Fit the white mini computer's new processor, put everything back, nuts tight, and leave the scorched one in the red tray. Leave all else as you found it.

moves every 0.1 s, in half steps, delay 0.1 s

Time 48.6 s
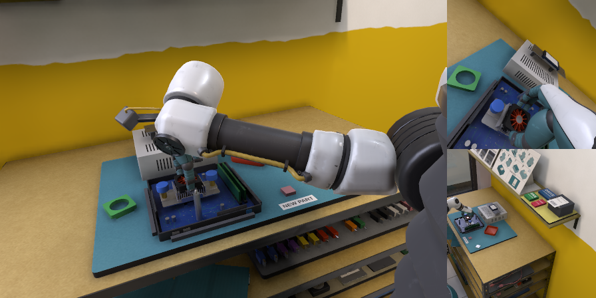C525 R476575370501600500467500594043t515516624i524575625m507575625r490540562l479540556e556541313

Rr500500497l501501498
hold
Rm499493499r500501497l500500498
R500488500
R504476500r500501498l500500498
R522462506
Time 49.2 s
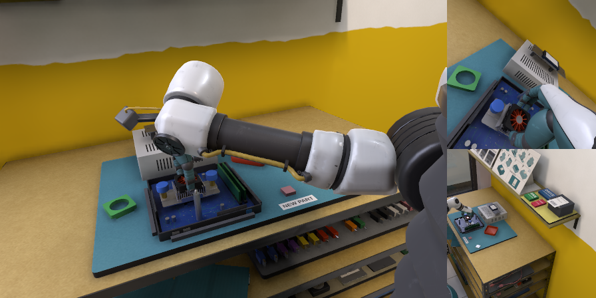C525 R476575370501600500467500594043t515516624i524575625m506575625r490541558l479541553e555541313

R546458513
R576468524r500501499l500501499
R596484531
R605500535
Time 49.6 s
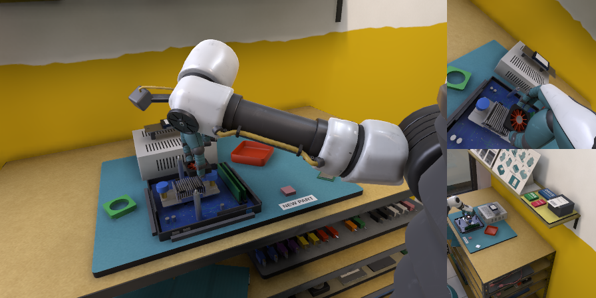C525 R484568373500600500467500594043t515516624i524575625m506575625r490541557l478541551e562541317

R604508533r499501499
R596526531
R586544527500498500500
R567560522
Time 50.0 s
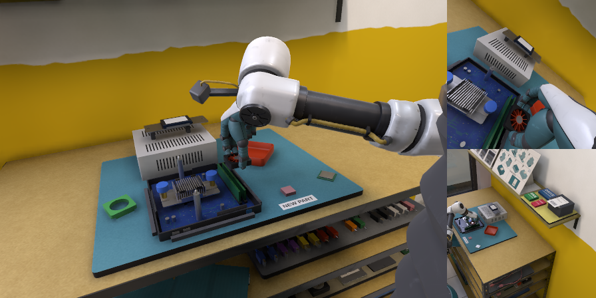C525 R505570380500600500467500594043t515516624i523575625m506575625r490542556l478542551e587538330

R550566515
R527550508
R510528501
R497514499
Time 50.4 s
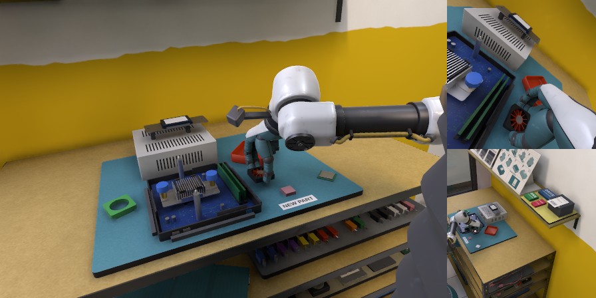C525 R516582384500600500466501594043t515516624i523575625m506575625r490542556l478542551e601533334

R497512499
hold
R499500498
hold
